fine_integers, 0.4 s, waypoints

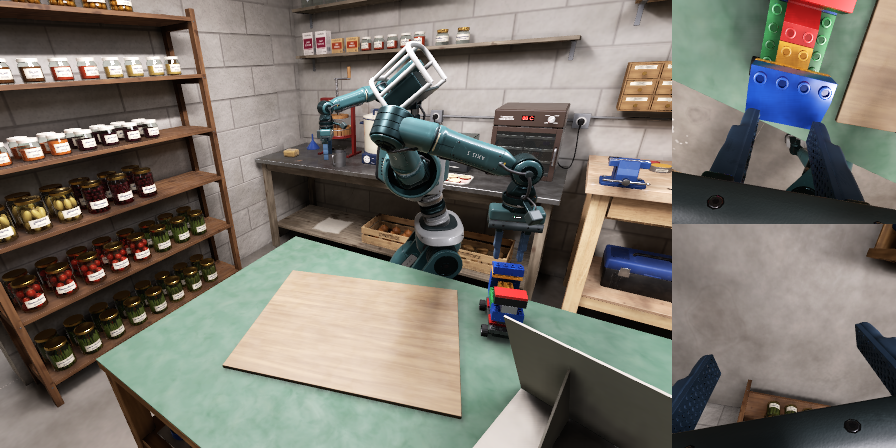R 396 -308 218, 0 0 -100, 0 100 0, 110. L -161 529 166, 1 0 -100, 98 -19 1, 40. Base. Camera 136 1304 597, 13 -90 -41, -99 -13 -5
39615,-30849,21831,3,-31416,-3,11000,-16131,52897,16576,24186,19919,195,3971,0,0,0

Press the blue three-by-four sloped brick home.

39613,-30847,21829,3,-31415,-3,11000,-16067,52832,14738,24160,19911,157,3884,-3,2,0
